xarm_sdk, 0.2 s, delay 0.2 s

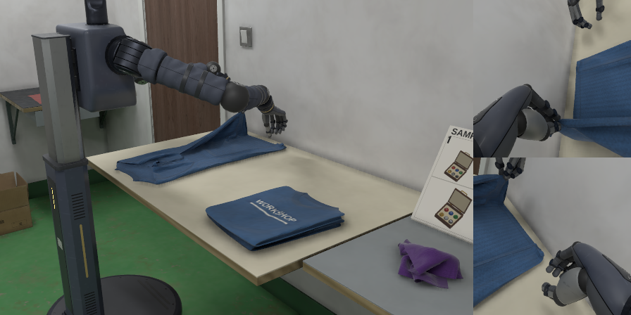R 656 -180 908, 13 5 -99, 90 41 14, 18, tips 15 30 124, 21 63 125, 4 63 125, -13 64 122, -27 65 109. L 726 116 931, 21 0 -98, -56 82 -12, 0, tips 15 -37 126, 21 -51 126, 4 -51 126, -13 -47 122, -28 -49 110. Base. Camera -626 -1734 1489, 55 77 -32, 81 -59 -2
right.set_servo_cartesian([656.3, -179.6, 907.7, 172.0, 0.2, 114.5])
right.set_gripper_position(157)
right.move_thumb(15.3, 30.5, 124.0)
right.move_index(20.9, 63.1, 125.2)
right.move_middle(3.9, 63.4, 125.0)
right.move_ring(-12.5, 64.0, 121.8)
right.move_little(-27.3, 65.5, 108.8)
left.set_servo_cartesian([726.2, 116.0, 931.2, -172.9, 10.1, -144.6])
left.set_gripper_position(0)
left.move_thumb(14.6, -36.8, 125.6)
left.move_index(20.8, -50.9, 125.8)
left.move_middle(4.2, -50.7, 125.6)
left.move_ring(-12.8, -47.0, 121.9)
left.move_little(-27.9, -48.5, 109.6)
base.move(0.0, 0.0, 0.0)

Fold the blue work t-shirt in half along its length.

right.set_servo_cartesian([656.2, -179.5, 907.7, 172.0, 0.2, 114.5])
right.set_gripper_position(159)
right.move_thumb(15.1, 30.5, 123.9)
right.move_index(21.0, 63.1, 125.2)
right.move_middle(3.9, 63.3, 124.9)
right.move_ring(-12.5, 63.9, 121.7)
right.move_little(-27.8, 65.0, 109.2)
left.set_servo_cartesian([731.9, 91.7, 925.8, -172.8, 12.1, -148.9])
left.move_thumb(16.9, -61.8, 115.9)
left.move_index(19.8, -38.1, 120.8)
left.move_middle(4.9, -44.3, 122.8)
left.move_ring(-12.8, -47.6, 121.8)
left.move_little(-27.8, -48.5, 109.6)
base.move(-0.1, 0.0, 0.0)
